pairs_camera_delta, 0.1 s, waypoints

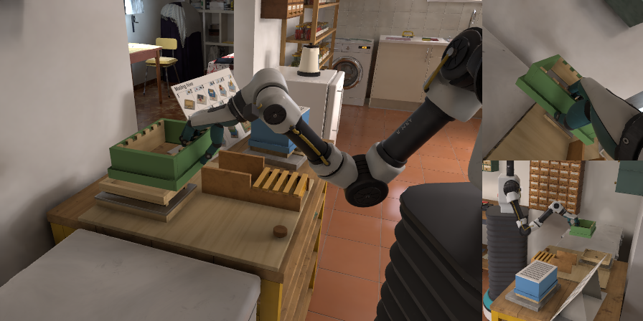R -100 -10 827, -30 85 44, -95 -33 -1, 16, tips 16 30 124, 21 63 126, 4 60 125, -12 58 122, -28 58 110. Base. Camera 572, 1 -91 -42

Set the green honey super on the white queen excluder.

position x=+0 y=-1 z=+0 rotation rx=+0.2 ry=+0.3 rz=+0.3 grip=-14 thumb thumb_x=+0 thumb_y=+30 thumb_z=-12 index index_x=+0 index_y=-18 index_z=-6 middle middle_x=+1 middle_y=-7 middle_z=-3 ring ring_x=+0 ring_y=-4 ring_z=-2 little little_x=-1 little_y=-2 little_z=+0 | base forward=+0 left=-15 turn_left=-1.9
